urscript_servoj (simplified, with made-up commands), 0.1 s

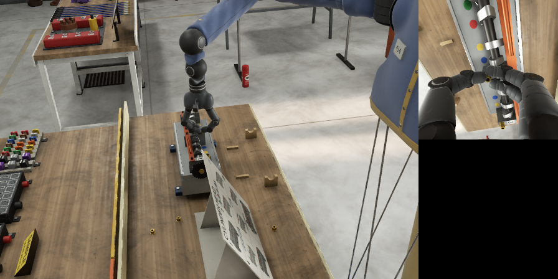R joints 88 60 -103 105 -76 -5 155, 693 -434 173, 0 -1 -100, 94 -34 0, 1, tips 0 -14 160, 15 4 157, -15 13 161. Torso joints 874. Base. Camera 873 1090 1081, -12 -84 -52, -98 17 -5
servoj([1.5382, 1.0463, -1.7997, 1.8367, -1.3327, -0.0934, 2.7057])
rq_move(254)
set_thumb([0.000, -0.014, 0.160])
set_index([0.015, 0.004, 0.157])
set_middle([-0.015, 0.013, 0.161])
set_torso([0.874])
set_base([0.000, 0.000, 0.0000])

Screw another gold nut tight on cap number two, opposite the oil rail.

servoj([1.5708, 1.0484, -1.8440, 1.8511, -1.3107, -0.0877, 2.2983])
rq_move(245)
set_thumb([0.000, -0.017, 0.160])
set_index([0.015, 0.008, 0.157])
set_middle([-0.015, 0.016, 0.161])
set_torso([0.872])
set_base([0.000, 0.000, -0.0002])
